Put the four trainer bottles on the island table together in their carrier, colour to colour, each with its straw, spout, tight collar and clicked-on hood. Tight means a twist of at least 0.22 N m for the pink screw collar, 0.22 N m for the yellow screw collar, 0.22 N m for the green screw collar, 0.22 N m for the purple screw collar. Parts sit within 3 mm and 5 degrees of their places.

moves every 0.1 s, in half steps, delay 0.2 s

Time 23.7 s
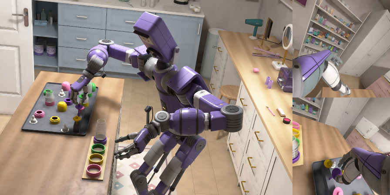C527 R436754707500600500425500434024t516526625i524565626m506564625r490540566e461709799 L495726570410542493492500600080t515501624i524406626m506406625r490460566e610698600

R500510500t500505500i500493500m500494500
R500510500t500505500i500493500m500494500
R500508500t500505500i500493500m500494500
Rt500506499i499494499m500494499
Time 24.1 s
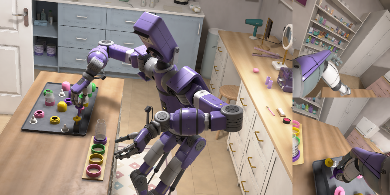C527 R436756707500600500425500434009t515532625i524555626m506556626r490540566e461710799 L495726570410542493492500600080t515501624i524406626m506406625r490460566e610698600

Rt500506498i499497498m500498498
Rt501511496i498496497m499496497r500500498
Rt502516494i498494497m499494496r500500497
hold
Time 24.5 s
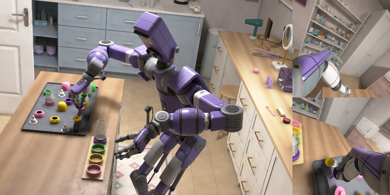C527 R436757707500600500425500434006t515533624i524553625m506555625r490540565e461710799 L495726570410542493492500600080t515501624i524406626m506406625r490460566e610698600

Rt501513496r500500497
Ri498492497m500493497r500500497
hold
R500496500r500501497
R500476500
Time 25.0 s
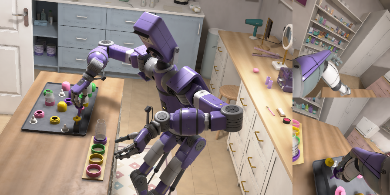C527 R436757707500600500425500434005t515534624i524553625m506555625r490540561e461710799 L495726570410542493492500600080t515501624i524406626m506406625r490460566e610698600

R500450500
R502424499i498493498r500501498
R505406496
R512398486500498500500
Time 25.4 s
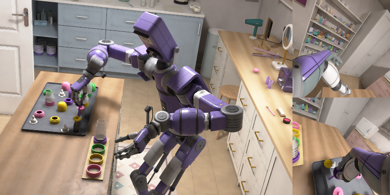C527 R436747707500600499425499434005t515534624i524553626m506555625r490541558e460708799 L495726570409542493492500600080t515501624i524406626m506406625r490460566e610698600

R522404474502494499500t500514496i499493497r500501498e472464459
R538418456502486499500
R551432440500478500500
R560454430500476500500
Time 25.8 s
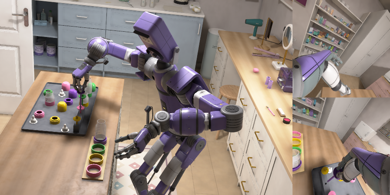C527 R439728703500600500427500431005t515534624i524553626m506555625r490543556e455701791 L495725570409542493492500600080t515501624i524406626m506406625r490460566e610698600

R566470425500478500500
R569484422500476500500e471476415
R570494419499474498500e476482415
R566502423499474498500e483486416
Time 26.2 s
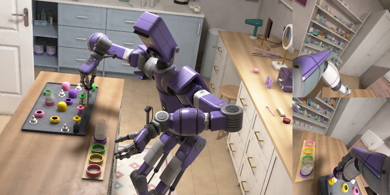C527 R453719688499600500440500420005t515534624i524552625m506555625r490543555e447695773 L495726570410542493492500600080t515501624i524406626m506406625r490460566e610698600

R563508428500474500500
R549508445500480500500
R532506463499488498500
R517504482
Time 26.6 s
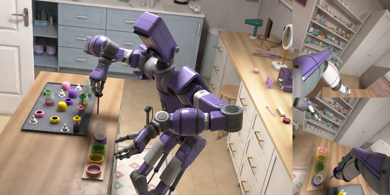C527 R467719672500600500457500410005t515534624i524553625m506555625r490543555e444693757 L495726570410542493492500600080t515501624i524406626m506406625r490460566e610698600

R505502496498498501500
hold
hold
hold
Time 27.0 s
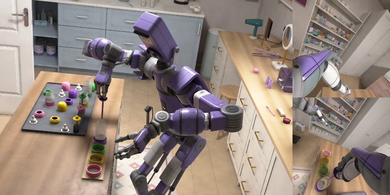C527 R470720668500600500460500408005t515534624i524553625m506555625r490543555e444694754 L495726570410542493492500600080t515501624i524406626m506406625r490460566e610698600

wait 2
R499514498
R499532498
R497550499
R498564501
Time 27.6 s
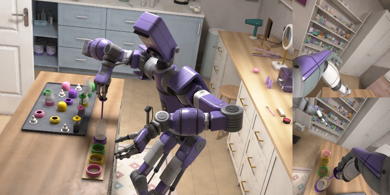C527 R470722668500600500460500408005t515534624i524553625m506555625r490543555e443696754 L495726570409542493492500600080t515501624i524406626m506406625r490460566e610698600

R500578500
R500582500
R500572500
R500558500e501528508
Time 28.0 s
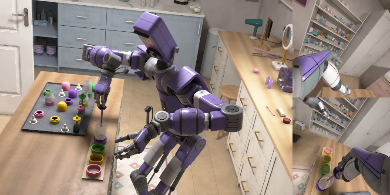C527 R469737668500600500460500408005t515534624i524553625m506555625r490543555e443705756 L495726570410542493492500600080t515501624i524406626m506406625r490460566e610698600

R500544500
R501534502
R501526502
R500520500
